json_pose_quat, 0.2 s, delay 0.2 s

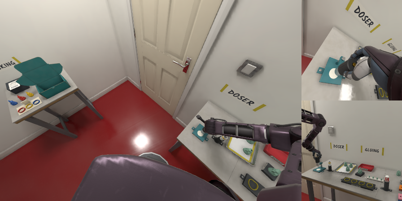R 428 -275 139, -1 0 -100, 69 -73 -1, 32, tips 14 17 104, 20 62 105, 6 62 105, -8 33 51, -17 33 46. Base. Camera 118 17 786, 52 17 -84, 30 -95 0
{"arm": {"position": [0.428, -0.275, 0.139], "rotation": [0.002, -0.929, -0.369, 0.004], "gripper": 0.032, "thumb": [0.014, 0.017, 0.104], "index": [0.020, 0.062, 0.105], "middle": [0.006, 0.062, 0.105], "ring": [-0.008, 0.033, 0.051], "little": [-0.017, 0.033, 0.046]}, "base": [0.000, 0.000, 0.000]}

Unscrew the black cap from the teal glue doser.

{"arm": {"position": [0.428, -0.275, 0.140], "rotation": [0.000, -0.684, -0.730, -0.001], "gripper": 0.018, "thumb": [0.014, 0.038, 0.099], "index": [0.019, 0.050, 0.102], "middle": [0.005, 0.051, 0.101], "ring": [-0.008, 0.033, 0.049], "little": [-0.017, 0.033, 0.044]}}
